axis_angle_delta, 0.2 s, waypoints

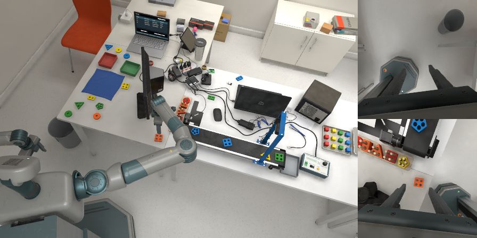R 465 -586 153, 0 0 -100, -95 31 0, 78. L 417 151 119, 1 0 -100, 90 -43 1, 78. Base. Camera -359 -486 1627, 50 -13 -86, -21 -98 3

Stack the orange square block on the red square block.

right position: -0.4 1.1 -6.0; rotation: 0.57 -0.82 0.02 0.4
left position: 0.0 0.0 0.0; rotation: -0.93 0.35 0.06 0.1
base: 0.0 0.0 0.0
